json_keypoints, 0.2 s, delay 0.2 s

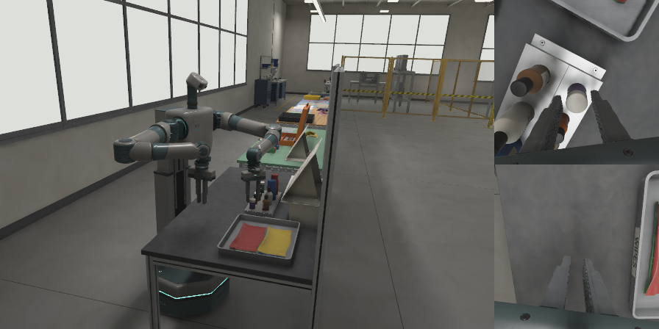R 438 -426 158, 0 0 -100, 100 9 -1, 20. L 552 -107 81, 1 0 -100, -63 -77 0, 46. Base. Camera 1399 -1708 832, -46 84 -29, 87 49 3
{"right": {"points": [439.0, -425.7, 277.8, 418.5, -428.1, 157.9, 458.5, -424.3, 157.7]}, "left": {"points": [551.0, -107.1, 201.1, 530.9, -132.9, 81.0, 572.6, -82.1, 81.1]}, "base": [0.0, 0.0, 0.000]}

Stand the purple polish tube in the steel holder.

{"right": {"points": [438.9, -425.6, 277.8, 418.3, -428.0, 158.0, 458.3, -424.3, 157.7]}, "left": {"points": [533.9, -88.3, 293.9, 507.5, -119.4, 173.8, 561.2, -57.4, 173.9]}, "base": [0.0, -0.1, 0.000]}
